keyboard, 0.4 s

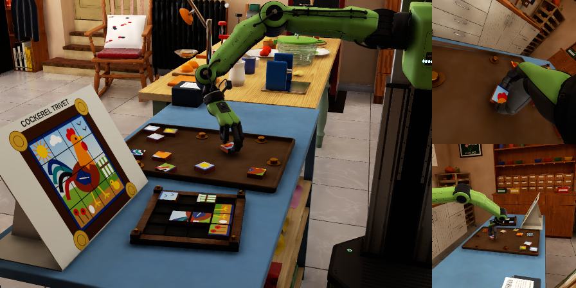R 49 570 1424, 4 100 -1, 53 -3 -85, 40, tips 15 18 124, 24 73 125, 6 73 125, -10 40 59. Base. Camera 605, 0 37 93, 100 -1 0

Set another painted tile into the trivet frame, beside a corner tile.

> a23 r24 s36 k11 e9 j3 x15 ring 0 1 -2
